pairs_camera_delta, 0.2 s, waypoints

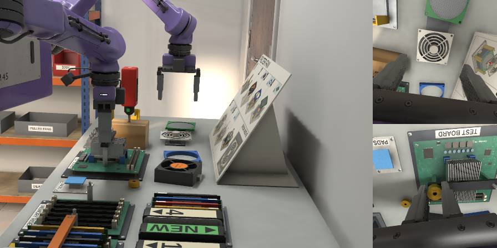R -193 27 1188, -4 97 24, -11 -25 96, 24. L -25 -83 1478, -4 97 24, 100 4 -1, 94. Base. Camera 415, 4 -97 -24

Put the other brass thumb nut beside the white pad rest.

R: position x=+0 y=-3 z=-1 rotation rx=+0.2 ry=-5.3 rz=-1.3 grip=-9 | L: position x=+0 y=+0 z=+0 | base forward=+0 left=+0 turn_left=-0.1
